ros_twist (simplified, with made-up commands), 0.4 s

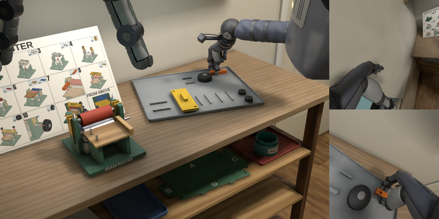R 272 -664 21, 0 0 -100, 35 -93 0, 15, tips 15 30 124, 24 60 125, 6 60 125, -10 40 66, -21 39 59. L 397 464 514, 0 0 -100, -100 0 0, 96, tips 15 12 123, 21 -106 124, 4 -106 125, -13 -107 122, -28 -104 102. Base. Camera 282 738 619, 12 -87 -48, -99 -12 -4

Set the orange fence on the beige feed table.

right_twist: {linear: {x: 0.007, y: 0.010, z: 0.057}, angular: {x: 0.00, y: 0.00, z: 0.04}}
right_gripper: {position: 0.000}
right_thumb: {thumb_x: 0.000, thumb_y: 0.012, thumb_z: -0.003}
right_index: {index_x: -0.001, index_y: -0.008, index_z: -0.002}
right_middle: {middle_x: 0.000, middle_y: -0.005, middle_z: -0.001}
right_ring: {ring_x: 0.000, ring_y: 0.000, ring_z: -0.007}
right_little: {little_x: 0.002, little_y: 0.003, little_z: -0.008}
left_twist: {linear: {x: 0.000, y: 0.000, z: 0.000}, angular: {x: 0.00, y: 0.00, z: 0.00}}
left_gripper: {position: 0.096}
left_thumb: {thumb_x: 0.000, thumb_y: 0.000, thumb_z: 0.000}
left_index: {index_x: 0.000, index_y: 0.000, index_z: 0.000}
left_middle: {middle_x: 0.000, middle_y: 0.000, middle_z: 0.000}
left_ring: {ring_x: 0.000, ring_y: 0.000, ring_z: 0.000}
left_little: {little_x: 0.000, little_y: 0.000, little_z: 0.000}
cmd_vel: {linear: {x: 0.000, y: 0.000}, angular: {z: 0.000}}
